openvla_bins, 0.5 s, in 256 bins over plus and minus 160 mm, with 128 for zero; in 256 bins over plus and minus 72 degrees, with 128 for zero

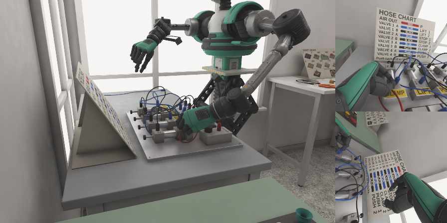R -118 -177 954, -37 90 24, -35 10 -93, 14, tips 15 26 125, 15 68 125, 6 43 74, -10 40 66, -22 39 59. L 51 51 811, -36 44 82, 88 -11 45, 0, tips 18 -46 121, 16 -55 124, 7 -45 63, -10 -43 56, -22 -42 51. Base. Camera 365, 0 -95 -31

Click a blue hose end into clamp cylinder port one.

128 128 128 128 128 128 38 128 128 128 128 128 128 128 128 128 128 128 128 128 128 128 128 130 128 128 128 128 0 126 142 135 125 113 136 128 129 135 128 130 134 128 129 133 128 128 128
